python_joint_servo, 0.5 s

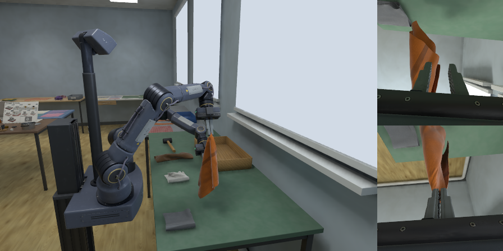R joints -25 40 15 62 -51 111 125, 500 -122 390, 0 -53 -85, 100 -1 0, 2. L joints 27 61 51 88 -4 42 -85, 529 -24 194, -1 -87 -50, 100 -1 0, 28. Torso joints 596. Base. Camera 198 -1098 688, 19 95 -25, 98 -20 0
right.servo_j([-0.431, 0.698, 0.269, 1.083, -0.894, 1.944, 2.178])
right.gripper.move(0.002)
left.servo_j([0.469, 1.064, 0.887, 1.530, -0.067, 0.726, -1.475])
left.gripper.move(0.028)
torso.move(0.596)
base.move(0.000, 0.000, 0.000)

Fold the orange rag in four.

right.servo_j([-0.431, 0.697, 0.269, 1.082, -0.894, 1.944, 2.179])
right.gripper.move(0.000)
left.servo_j([0.340, 1.062, 0.872, 1.462, -0.059, 0.712, -1.391])
left.gripper.move(0.024)
